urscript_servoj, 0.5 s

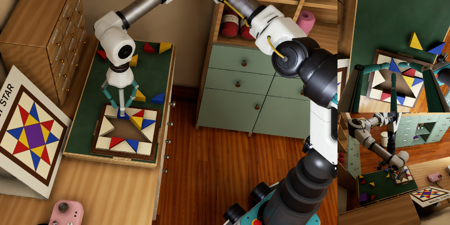R joints 28 101 -41 95 -81 72 58, 385 -569 78, 0 0 -100, -50 87 0, 31, tips 0 -22 199, 19 11 199, -19 11 199. Torso joints 309. Base. Camera 855 156 1165, -43 -44 -79, -77 63 6
servoj([0.4877, 1.7667, -0.7200, 1.6618, -1.4170, 1.2612, 1.0086])
rq_move(210)
set_thumb([0.000, -0.022, 0.199])
set_index([0.019, 0.011, 0.199])
set_middle([-0.019, 0.011, 0.199])
set_torso([0.309])
set_base([0.000, 0.000, 0.0000])

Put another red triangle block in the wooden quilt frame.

servoj([0.6285, 2.0402, -1.1243, 1.6614, -1.1729, 1.0583, 0.6667])
rq_move(207)
set_thumb([0.000, -0.023, 0.199])
set_index([0.020, 0.011, 0.199])
set_middle([-0.020, 0.012, 0.199])
